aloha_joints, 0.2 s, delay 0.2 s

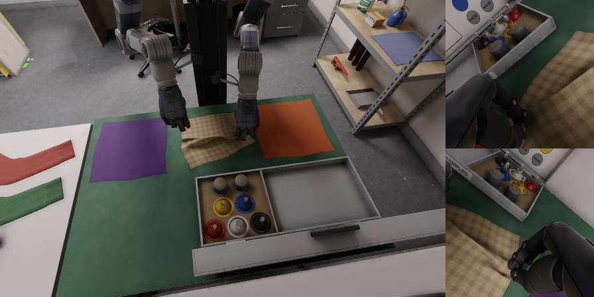R joints -42 -22 18 129 -4 -71 24, 339 -123 84, 1 7 -100, 100 9 1, 0, tips 14 43 124, 24 50 125, 6 52 125, -10 41 60, -21 41 55. L joints 31 -23 -47 113 -17 -58 6, 364 56 26, 1 -7 -100, -99 12 -2, 0, tips 14 -40 121, 23 -43 123, 6 -51 123, -10 -43 56, -22 -42 51. Torso joints 597. Base. Camera 798 -57 638, -53 7 -84, 14 99 -1
[0.545, -0.409, -0.827, 1.970, -0.296, -1.011, 0.109, 0.00, 0.014, -0.040, 0.121, 0.023, -0.043, 0.123, 0.006, -0.051, 0.123, -0.010, -0.043, 0.056, -0.022, -0.042, 0.051, -0.737, -0.390, 0.319, 2.255, -0.067, -1.245, 0.412, 0.00, 0.014, 0.043, 0.124, 0.024, 0.050, 0.125, 0.006, 0.052, 0.125, -0.010, 0.041, 0.060, -0.021, 0.041, 0.055, 0.597, 0.000, 0.000, 0.000]

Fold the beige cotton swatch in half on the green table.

[0.551, -0.394, -0.832, 1.945, -0.290, -0.998, 0.116, 0.00, 0.017, -0.056, 0.114, 0.019, -0.034, 0.118, 0.005, -0.045, 0.119, -0.011, -0.043, 0.055, -0.021, -0.041, 0.052, -0.737, -0.390, 0.319, 2.255, -0.067, -1.245, 0.412, 0.00, 0.015, 0.046, 0.123, 0.023, 0.049, 0.124, 0.006, 0.051, 0.124, -0.010, 0.041, 0.060, -0.021, 0.040, 0.055, 0.597, 0.000, 0.000, 0.000]
